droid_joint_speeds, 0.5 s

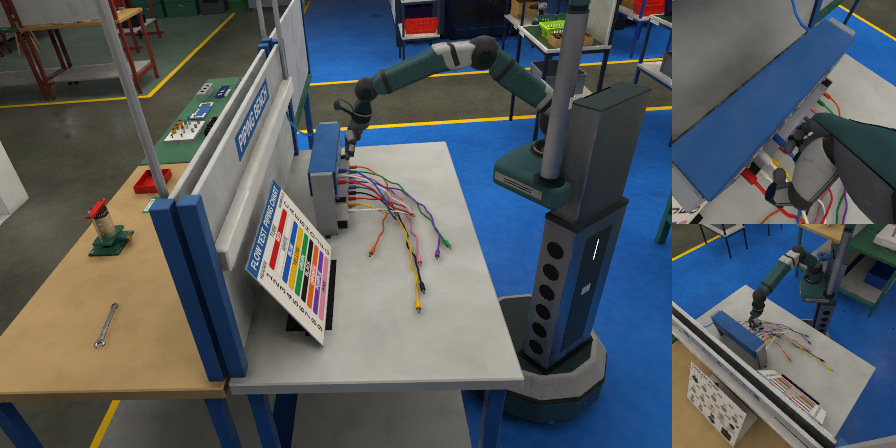R joints -56 41 68 56 90, 411 577 227, -38 51 -77, 75 -32 -58, 16, tips 16 26 106, 17 69 107, 6 44 70. Torso joints 680. Base. Camera -841 1355 964, 72 -41 -55, -54 -84 -9

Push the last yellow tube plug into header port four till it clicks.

[-0.31, -0.07, 0.16, -0.32, -0.34, 0.83, 0.000, 0.000, 0.000, 0.000, 0.000, 0.000, 0.000, -0.001, 0.002, 0.000, 0.000, 0.000, 0.000]
